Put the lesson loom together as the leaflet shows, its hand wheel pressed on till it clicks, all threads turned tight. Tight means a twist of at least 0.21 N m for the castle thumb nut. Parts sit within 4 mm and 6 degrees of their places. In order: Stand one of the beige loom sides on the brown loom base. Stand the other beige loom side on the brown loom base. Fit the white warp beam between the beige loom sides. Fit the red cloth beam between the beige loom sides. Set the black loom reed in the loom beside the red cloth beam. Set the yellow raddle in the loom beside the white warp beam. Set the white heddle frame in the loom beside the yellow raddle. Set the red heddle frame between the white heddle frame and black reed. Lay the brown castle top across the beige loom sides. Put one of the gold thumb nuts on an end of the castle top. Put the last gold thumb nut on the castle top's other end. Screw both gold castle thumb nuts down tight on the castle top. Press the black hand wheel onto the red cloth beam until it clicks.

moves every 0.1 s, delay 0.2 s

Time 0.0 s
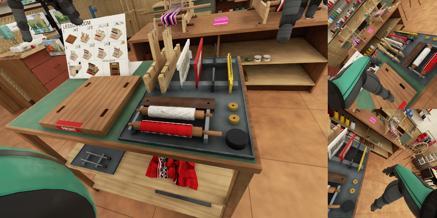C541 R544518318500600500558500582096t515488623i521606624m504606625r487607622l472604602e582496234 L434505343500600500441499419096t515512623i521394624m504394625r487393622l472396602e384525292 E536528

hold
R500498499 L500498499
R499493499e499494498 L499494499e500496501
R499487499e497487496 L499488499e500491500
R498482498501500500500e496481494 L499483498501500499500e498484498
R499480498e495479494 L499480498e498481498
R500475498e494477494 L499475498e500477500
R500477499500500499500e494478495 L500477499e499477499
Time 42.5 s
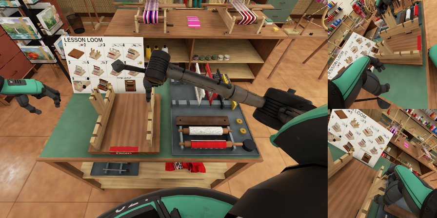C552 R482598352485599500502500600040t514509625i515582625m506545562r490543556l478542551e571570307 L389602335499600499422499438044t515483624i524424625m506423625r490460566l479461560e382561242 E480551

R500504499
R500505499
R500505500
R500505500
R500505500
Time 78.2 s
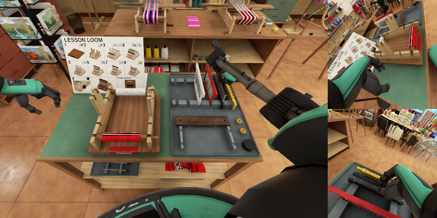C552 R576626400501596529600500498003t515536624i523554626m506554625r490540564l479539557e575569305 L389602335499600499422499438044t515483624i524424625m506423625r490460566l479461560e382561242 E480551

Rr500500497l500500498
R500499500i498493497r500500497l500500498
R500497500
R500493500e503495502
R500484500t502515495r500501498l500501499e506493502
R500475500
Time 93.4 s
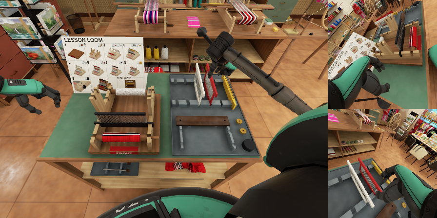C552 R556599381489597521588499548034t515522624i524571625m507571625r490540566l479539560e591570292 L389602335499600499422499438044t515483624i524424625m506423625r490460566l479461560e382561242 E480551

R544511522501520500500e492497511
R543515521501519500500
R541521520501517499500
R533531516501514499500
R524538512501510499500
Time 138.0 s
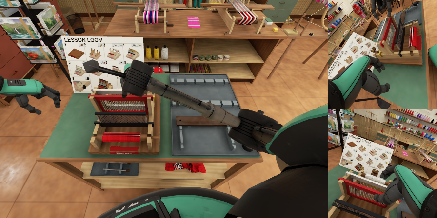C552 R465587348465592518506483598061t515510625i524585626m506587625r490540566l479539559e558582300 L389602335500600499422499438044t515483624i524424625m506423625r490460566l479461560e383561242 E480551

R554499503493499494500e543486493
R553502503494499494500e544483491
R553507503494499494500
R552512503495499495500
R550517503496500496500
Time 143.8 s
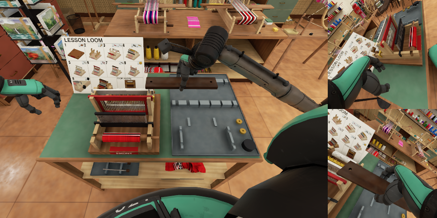C552 R510586353486599500503500600049t515513624i523577625m507577625r489542556l478542551e590567296 L389602335499600499422499438044t515483624i524424625m506423625r490460566l479461560e382561242 E480551

R443500498
R443500499500499501500
R444500499e450499514
R446501498e453496511
R449502499
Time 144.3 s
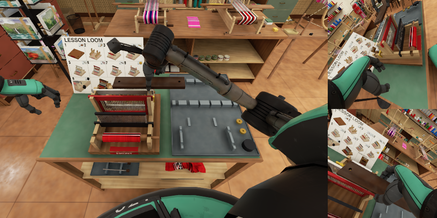C552 R480585353486599500502501600049t515513624i523577625m507577625r489542556l478542551e562574307 L389602335499600499422499438044t515483624i524424625m506423625r490460566l479461560e382561242 E480551

R458505499
R469509499
R483511499
R493509500
R500505500
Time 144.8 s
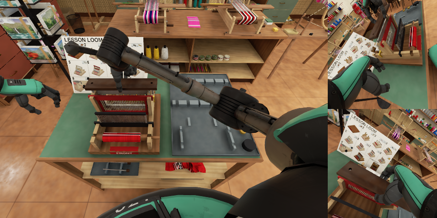C552 R457587353486599499502501600049t515513624i523577625m507577625r489542556l478542551e541572310 L389602335499600499422499438044t515483624i524424625m506423625r490460566l479461560e383561242 E480551

hold
R500500500
R500500500
hold
hold
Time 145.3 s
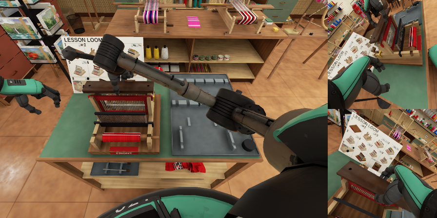C552 R455590353486599500502501600049t515513624i523577625m507577625r489542556l478542551e540573309 L389602335499600499422499438044t515483624i524424625m506423625r490460566l479461560e382561242 E480551

R501500500
hold
R501501500
R500501500500499500500
hold
hold
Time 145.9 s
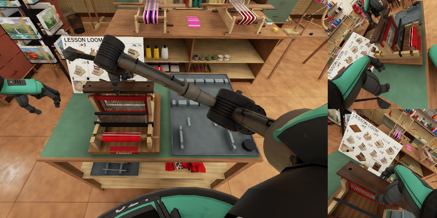C552 R455590353486599500502501600049t515513624i523577625m507577625r489542556l478542551e540573309 L389602335499600499422499438044t515483624i524424625m506423625r490460566l479461560e382561242 E480551

R501500500
hold
Rt500517498i500492499r500501500
hold
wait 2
R500499500500501501500
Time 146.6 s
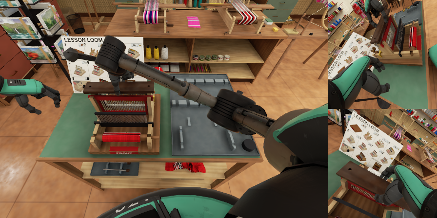C552 R455591353486599500501501600049t514513624i524577625m507577625r490543556l478542551e540573309 L389602335499600499422499438044t515483624i524424625m506423625r490460566l479461560e382561242 E480551

R500501500
R500503499
R501505499
R501505500
R500505500
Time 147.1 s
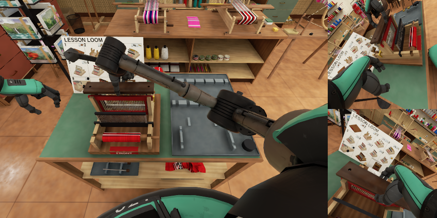C552 R455592353485599500502501600049t514513624i524577625m507577625r490543556l478542551e541574309 L389602335499600499422499438044t515483624i524424625m506423625r490460566l479461560e382561242 E480551

R500505500501500500500
R500504499
R500504500
R500505500501500501500
R500505499
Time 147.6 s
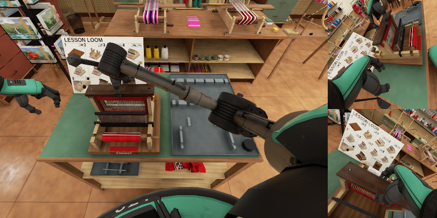C552 R455595353485599500502500600049t514513624i524577625m507577625r490543556l478542551e541575308 L389602335499600499422499438044t515483624i524424625m506423625r490460566l479461560e382561242 E480551

R500503499t502517498m499492499
hold
R500501500
hold
hold
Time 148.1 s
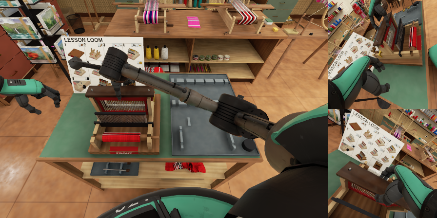C552 R455596353484599501502499600049t514513624i524577625m506577625r490543556l478542551e542576307 L389602335499600499422499438044t515483624i524424625m506423625r490460566l479461560e382561242 E480551

Rt501508499i500496499m500496499
Rt499500500i500499500m500499500
Rt500499500i500501500m500501500
Rt500499500i500502500m500502500
Rt500498500i500502500m500502500
Rt500498500i500503500m500503500
Rt500493500i500508500m500508500r500498503l500499501
Rt501496500r500497504l501498505
Rr500498506l500499504
Rr500500504l500499503
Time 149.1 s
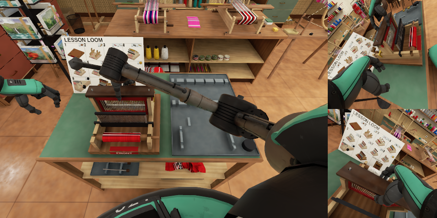C552 R455597353484599501502499600058t514508624i524582625m506582625r490542557l478541551e542576307 L389602335499600499422499438044t515483624i524424625m506423625r490460566l479461560e382561242 E480551

Rr500500503l500500502
Rr500500502
Rr500500502l501500502
Rr500500502
Rr500500502l500500502
R500497500
R500491500r500500501l500500501
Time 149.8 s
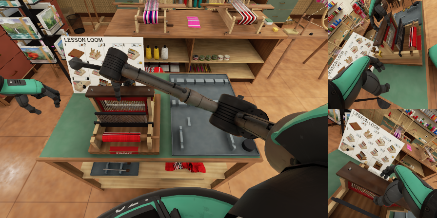C552 R455597353484599501502499600066t515506624i524587625m506587625r490540564l479540558e542576307 L389602335499600499422499438044t515483624i524424625m506423625r490460566l479461560e382561242 E480551

R504483499t500506500i499494500m500494500
R510475499500501499500t500512500i499489500m500489500
R521474499500502498500t500505500i500498500m500498500e510491508
R532476499499504497500i500499500m500499500
R544485498499505497500t500503500i500496500m500496500
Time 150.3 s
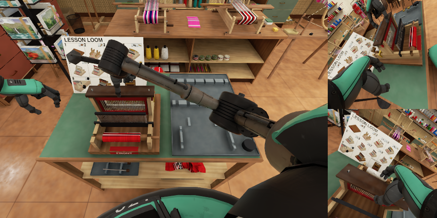C552 R457591353484599501502499600055t515511624i524581625m506582626r490540566l478540559e542574309 L389602335499600499422499438044t515483624i524424625m506423625r490460566l479461560e382561242 E480551

R551493497499506496500i500495500m500495500
R555499496499507496500i500496500m500496500
R556500497499507496500t500504500i500498500m500498500
R556501497499507495500t500510499i500495500m500495499r500500498l501500498e542497491
R556502497498507495500t500501500i500499500m500498500r501500500l501500501e543494489
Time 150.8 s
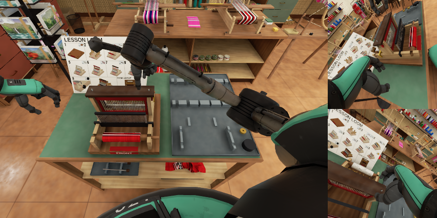C552 R479583351489599502511499599045t515516624i524577625m506577626r490540566l478540559e556573308 L389602335500600499422499438044t515483624i524424625m506423625r490460566l479461560e382561242 E480551

R556503496498507496500i500501500m500501500r500500501e544493486
R556506496499506496500r500500501
R555509495499506496500
R554511494499506497500t500499500
R553515494499506498500
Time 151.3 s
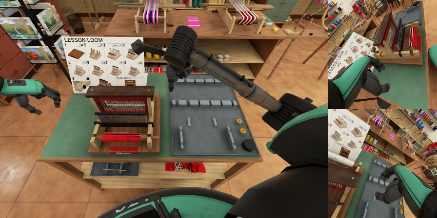C552 R507585349496600501523500597041t515519624i524575625m506575625r490540566l479539560e579571301 L389602335500600499422499438044t515483624i524424625m506423625r490460566l479461560e382561242 E480551

R553518493499506498500
R549519493500506499500
R544519493500505499500e540453474
R539518494500504499500e533442481
R531515495499503499500e522447488
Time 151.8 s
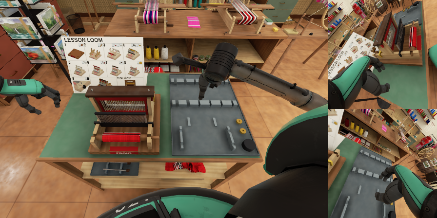C552 R535593346499600500533500594042t515518624i524576625m506576625r490540566l479540560e603559285 L389602335500600499422499438044t515483624i524424625m506423625r490460566l479461560e382561242 E480551

R522512495499502500500e512471488
R518510496e508502480
R520510496500502500500e505523472
R524511496500503500500e503528467
R533517494500504500500e502529457
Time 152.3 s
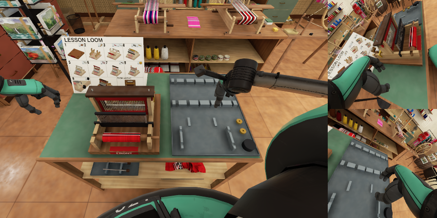C552 R550601343499600500538501593042t515518624i524576625m506576625r490540566l479540560e614542276 L389602335500600499422499438044t515483624i524424625m506423625r490460566l479461560e382561242 E480551

R543522493500505499500e501527449
R549525492500505499500
R550525492501505499500e492523447
R548528492501505499500e489520453
R544532492500505500500e485521461
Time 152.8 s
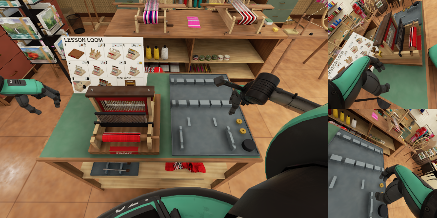C552 R568610340499600500544501590042t515518624i524576625m506576625r490540566l479540560e614556254 L389602335499600499422499438044t515483624i524424625m506423625r490460566l479461560e382561242 E480551

R536537494500504500500e487517473
R528541495500503499500e490513484
R518539497500502499500e494508494
R510534498e495507499
R504524499e496506500
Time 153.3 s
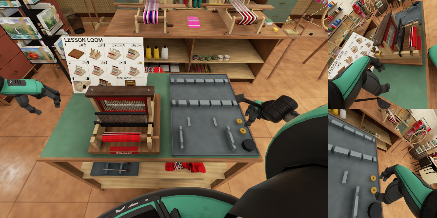C552 R588627336500600500551500586042t515518624i524576625m506576625r490540566l479540560e608565237 L389602335499600499422499438044t515483624i524424625m506423625r490460566l479461560e382561243 E480551

R501515499e497505500
R500506500e499503500
Re500501500
hold
hold
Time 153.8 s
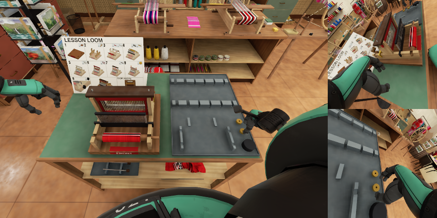C552 R591639336500600500551500586042t515518624i524576625m506576625r490540566l479540560e606568236 L389602335499600499422499438044t515483624i524424625m506423625r490460566l479461560e382561242 E480551

hold
R500509500501501500500
R500517500t500503500i500497500m500497500
R500520499t500505500i500495500m500495500
R501517499i500495500m500495500
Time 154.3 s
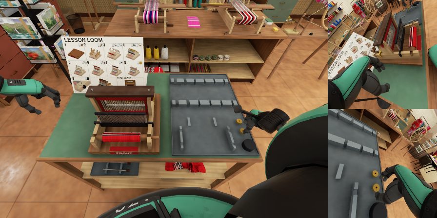C552 R591640336500600500552500585042t515518624i524576625m506576625r490540566l479540560e606568236 L389602335499600499422499438044t515483624i524424625m506423625r490460566l479461560e382561242 E480551

R500511499t500504500i500495500m500495500
R500504500t500504500i500495500m500495500
Rt500504500i500495500m500495500
Rt500504500i500495500m500495500
Rt500504500i500495500m500495500
